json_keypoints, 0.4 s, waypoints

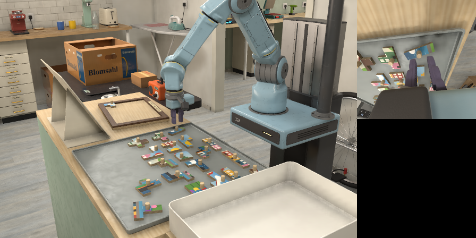R 507 -18 917, 0 -1 -100, -100 -10 0, 21. Base. Camera 1134 1109 1417, -46 -81 -36, -86 50 -2
{"arm": {"points": [507.0, -17.6, 1037.5, 527.4, -16.4, 917.5, 487.0, -20.4, 917.5]}, "base": [0.0, 0.0, 0.000]}

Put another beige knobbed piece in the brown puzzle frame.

{"arm": {"points": [506.2, -16.3, 1009.4, 526.6, -15.1, 889.4, 486.1, -19.0, 889.4]}, "base": [0.0, -0.1, 0.000]}
